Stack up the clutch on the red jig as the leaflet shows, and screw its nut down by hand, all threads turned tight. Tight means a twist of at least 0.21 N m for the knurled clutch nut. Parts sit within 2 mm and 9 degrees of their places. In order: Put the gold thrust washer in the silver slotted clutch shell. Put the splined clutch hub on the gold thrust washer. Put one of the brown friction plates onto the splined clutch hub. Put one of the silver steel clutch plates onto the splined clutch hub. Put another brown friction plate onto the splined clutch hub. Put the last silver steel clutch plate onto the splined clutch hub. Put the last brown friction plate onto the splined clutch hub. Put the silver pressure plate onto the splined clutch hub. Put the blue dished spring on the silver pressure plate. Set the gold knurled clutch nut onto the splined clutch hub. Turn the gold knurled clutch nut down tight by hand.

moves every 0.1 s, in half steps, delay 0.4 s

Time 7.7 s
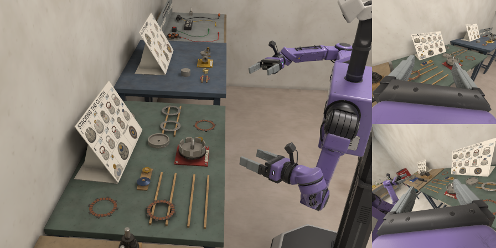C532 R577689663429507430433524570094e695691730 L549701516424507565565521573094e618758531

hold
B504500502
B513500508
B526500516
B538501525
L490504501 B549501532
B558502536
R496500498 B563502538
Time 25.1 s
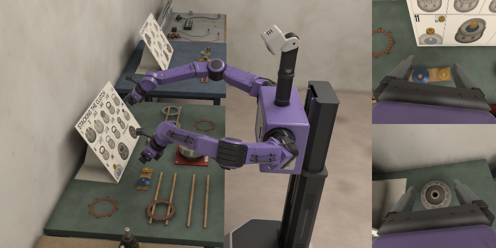C532 R411757700429571501502500600094e532706708 L447757578441579514531506595094e532693508

hold
L503512500500500500460
L504526499500500500460
L507542499500500500460
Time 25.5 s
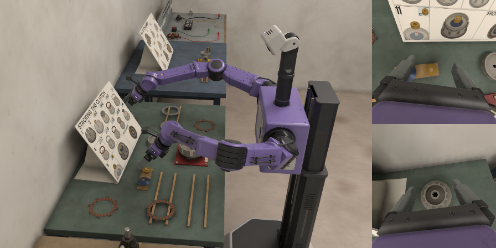C532 R411757700429571501502500600094e532706708 L451757584442579521535500594094e532694507

L504546499500500500485
L501542499
L500530500
L500520500
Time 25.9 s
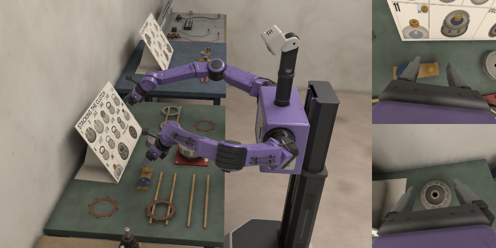C532 R411757700429571501502500600094e532706708 L451760584442579522535500594053e532695507

L500514500
L500508500
L500504500
hold
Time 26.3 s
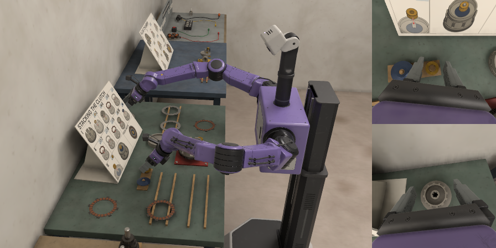C532 R411757700429571501502500600094e532706708 L451766584442579522535500594050e531697507

hold
L500500500500500500474
hold
hold
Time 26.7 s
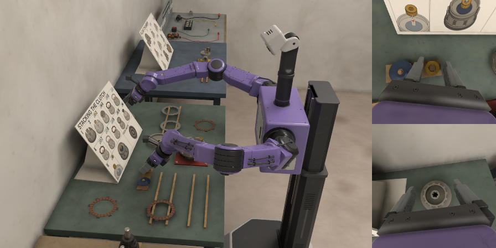C532 R411757700429571501502500600094e532706708 L451767584442579522535500594050e530698508

hold
hold
hold
L504474502500502500500
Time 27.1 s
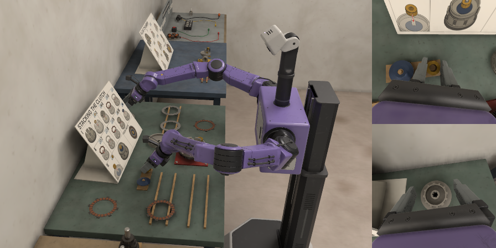C532 R411757700429571501502500600094e532706708 L451768584442579522535500594034e530698508

L508446506500504500500
L533420522500508500500
L560412541500512500500
L587422559500514500500
L605440570500516500500
L616460577499516499500e509472508
L620472578499516499500
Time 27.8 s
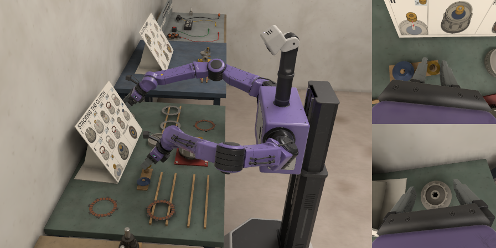C532 R411758700429571501502500600094e532706708 L453761585443579523537500593034e532695507

L622478581499516499500
L621480580501516499500
L616482577501516499500
L603484569501514499500
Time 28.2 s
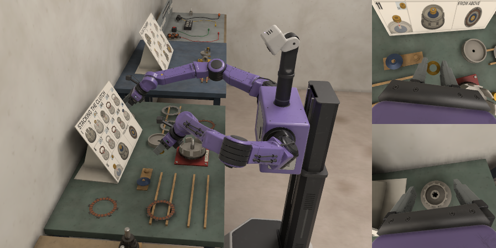C532 R411757700429571501502500600094e532706708 L468750595444578527544500590034e535689507

L583488555499512499500
L560492541
L537496524500506500500
L519498513
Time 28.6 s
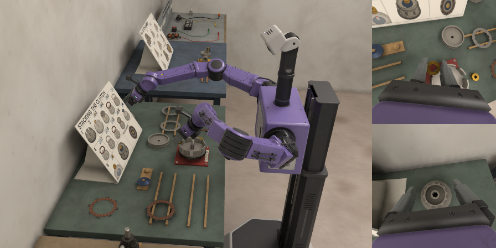C532 R411757700429571501502500600094e532706708 L487746608447578532552500586034e535684511

hold
hold
L501500501
hold
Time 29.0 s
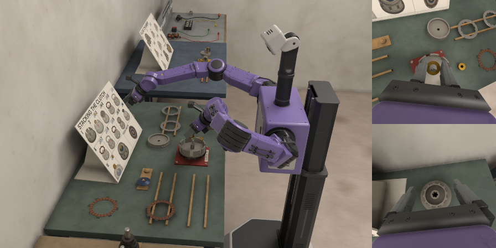C532 R411757700429571501502500600094e532706708 L499744616449579534556500583034e534681516

hold
hold
hold
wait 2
L503510497
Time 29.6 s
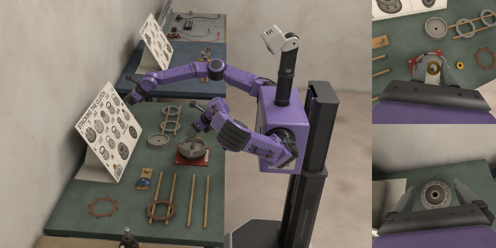C532 R411757700429571501502500600094e532706708 L500744617449579535557500582034e534681516

L507520496
L507534496497500500500
L503540497
L501544499
L500540500
L500532500
L500522500
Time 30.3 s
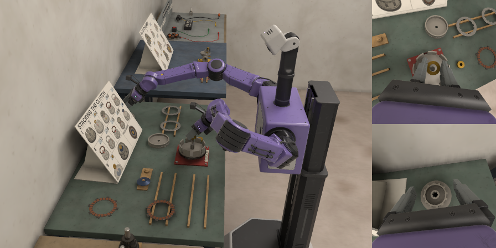C532 R411757700429571501502500600094e532706708 L500747616449579535557500582034e534681516

L500512500
L503508500
hold
hold
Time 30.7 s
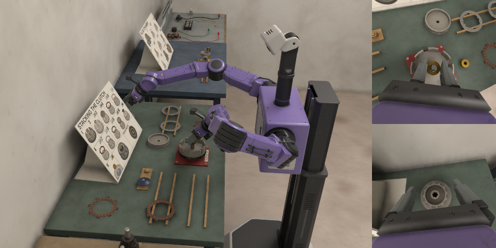C532 R411757700429571501502500600094e532706708 L500754616449579534557501582034e531683518

L500500500
hold
hold
hold
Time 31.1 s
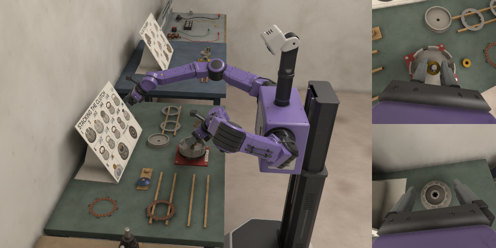C532 R411757700429571501502500600094e532706708 L501755616449579534557501582034e531684518

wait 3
L500502500
L499504501
L499508501
L496512501
L497514500
L499516501
L500520500
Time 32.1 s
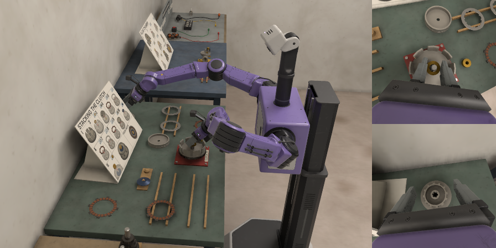C532 R411757700429571501502500600094e532706708 L500756616449579534557501582034e530684519

L500524500500500500500
L500522500
L501522499
hold
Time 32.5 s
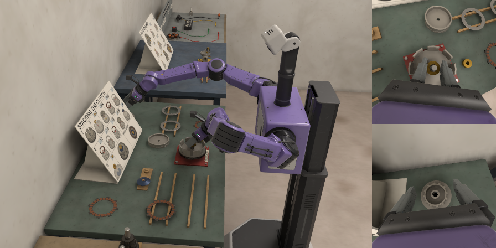C532 R411757700429570501502500600094e532706708 L500757616449579534557501582034e530684519

hold
hold
L500504500
L500500500500500500510
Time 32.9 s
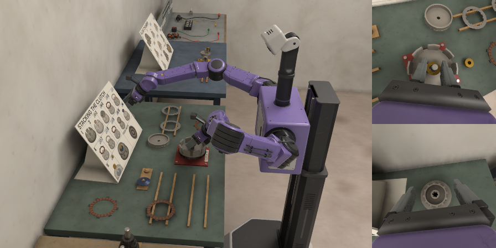C532 R411757700429571501502500600094e532706708 L500759616448578535557501582034e529685519

hold
R500500500
hold
L500498500499500499500
L499500499492500485500
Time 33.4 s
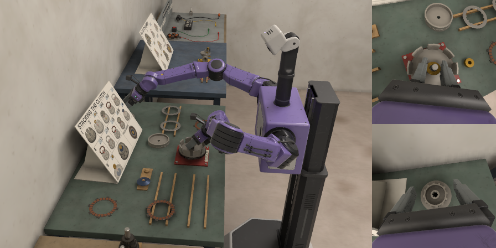C532 R411757700429571501502500600094e532706708 L500759616448578535557501582037e529685519

L499500499486500472500
L500500500480500462500
L501502501477500456500
L501502501477500456500
L501500501480500459500
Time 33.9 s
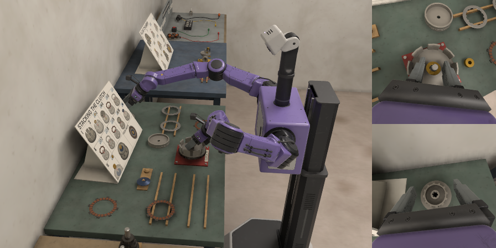C532 R411757700429571501502500600094e532706708 L500759616449579534557501582044e529685520

L501500501486500469500
L501500501491500481500
hold
hold
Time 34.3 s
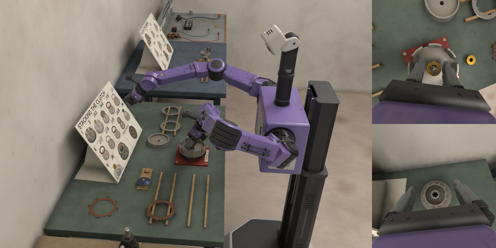C532 R411757700429571501502500600094e532706708 L500760616469592524557498582044e528685524

hold
hold
L500500500500500500480
hold
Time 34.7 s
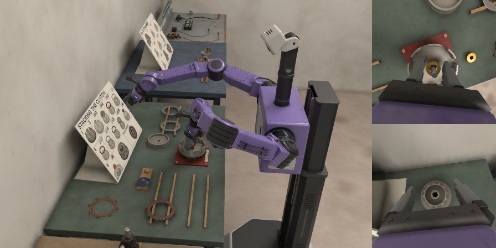C532 R411757700429571501502500600094e532706708 L500760616482597517556496583044e526685527

hold
hold
hold
hold
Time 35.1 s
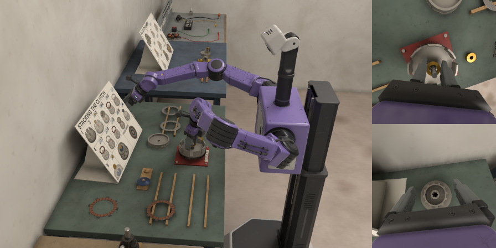C532 R411757700429571501502500600094e532706708 L500760616482597517556496583034e526685527

L500498500502500506500
L500496500506500513500
L499496499511500522500
L499494499517500531500
L499496499519500537500
L500496497522500540500
L500496497520500538500
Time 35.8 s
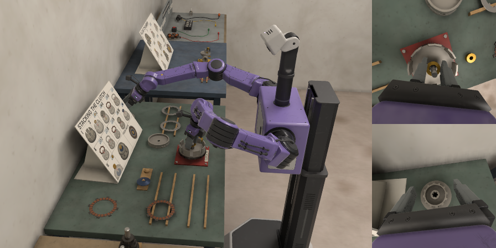C532 R411757700429571501502500600094e532706708 L500759616476595520556497582034e527685526

L501498499518500532500
L501500499513500523500
L501506499508500515500
L501510499
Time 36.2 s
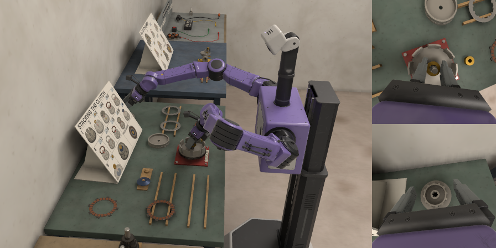C532 R411757700429571501502500600094e532706708 L500759616459587529557499582034e529684522

L500514500
hold
L500506500
hold
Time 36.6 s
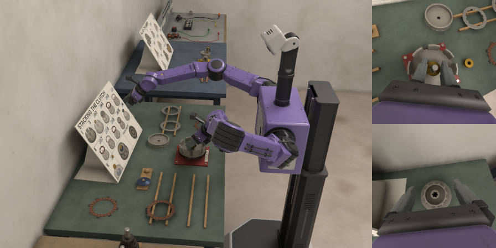C532 R411757700429571501502500600094e532706708 L500759616448578535557501582034e530684519

hold
hold
L501500499500500500510
hold
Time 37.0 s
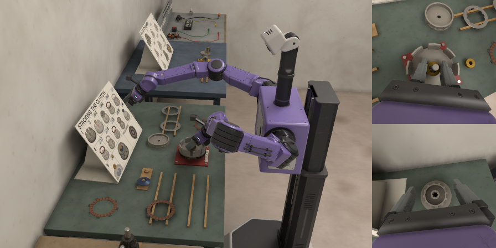C532 R411757700429571501502500600094e532706708 L500761616448578535557501582034e529684520

hold
L500500500
hold
hold
R500514497500500500460 L499472501
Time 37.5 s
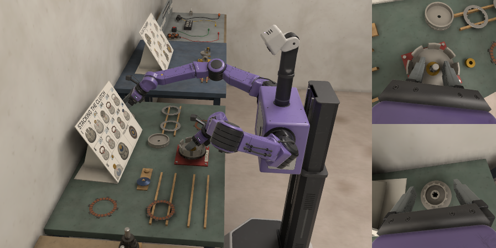C532 R411757700429571501502500600094e532706708 L500761616448578535557501582044e529684520

R500528494500500500460 L497440500
R501542492500500500460 L492402494500498500500
R500544494500500500480 L481388482500494500497
R500538497 L454404458500490500500
R500530500 L425436433501488499500
R500520500 L402476413500484497500
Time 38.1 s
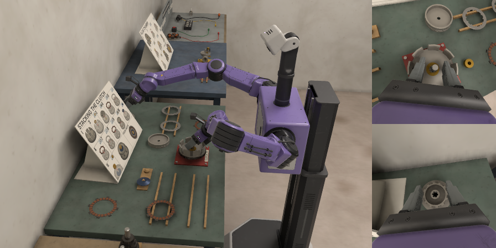C532 R411759700429571501502500600054e532707708 L500757616448578535557501582044e531683519

R499516499 L391502404500484497496
L389518401500484500500
R500506500500500500482 L389526401500484500500
L389528401499482501500
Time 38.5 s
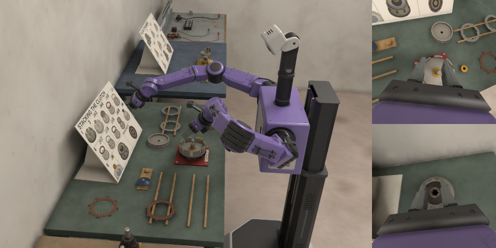C532 R411766700429571501502500600034e531710707 L494741611446578533553501585041e537680512

L389530401499482501496
L388530404499482501500
L388530404500482500500
L388530404500482500500
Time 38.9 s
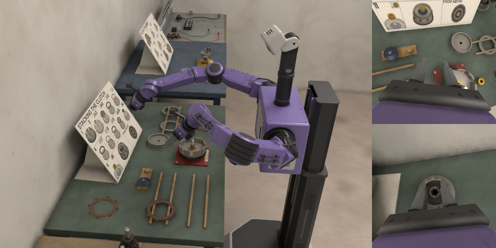C532 R411768699429571501502500600027e531711707 L476743595445578529546500589037e540687504

L389530401500482500500
L389530401500484500500
L389530401500484500497
L388530404499484501497
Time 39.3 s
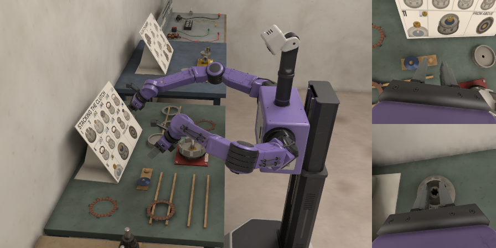C532 R411768699429571501502500600027e531711707 L456748577442578522536500593033e539693500

L390530405499484501500
L396532410499484501500
L404530419501484501500
L425528436501488501500
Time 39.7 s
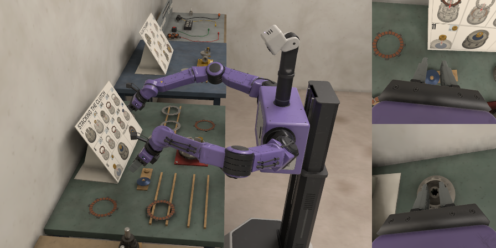C532 R411768699429571501502500600027e531711707 L440752563441579518528500596030e537696501

L445522455500490503500
L468514475
L482506489
L493502495
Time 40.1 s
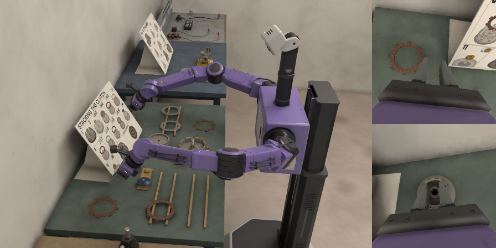C532 R411768699429571501502500600027e531711707 L423758548440579512519500598030e531701505

L497500500500500500500
hold
hold
hold
